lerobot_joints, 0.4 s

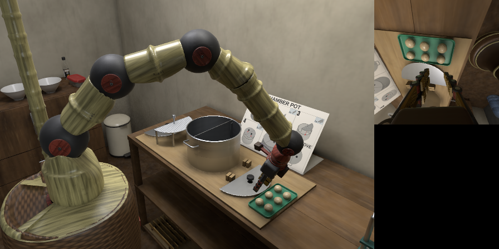R joints 17 43 23 76 34 49 26, 673 -78 119, 3 44 -90, -93 -33 -19, 41. Torso joints 288. Base. Camera 51 -800 860, 36 81 -46, 91 -42 -3
{"j1.pos": 17.5, "j2.pos": 43.2, "j3.pos": 22.9, "j4.pos": 76.3, "j5.pos": 34.1, "j6.pos": 49.3, "j7.pos": 25.6, "grip.pos": 31, "t1.pos": 288.3, "forward.pos": 0.0, "left.pos": 0.0, "turn_left.pos": 0.0}

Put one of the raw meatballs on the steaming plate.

{"j1.pos": 20.0, "j2.pos": 47.6, "j3.pos": 22.8, "j4.pos": 73.0, "j5.pos": 34.5, "j6.pos": 49.9, "j7.pos": 25.6, "grip.pos": 31, "t1.pos": 288.4, "forward.pos": -0.1, "left.pos": -0.1, "turn_left.pos": 0.0}
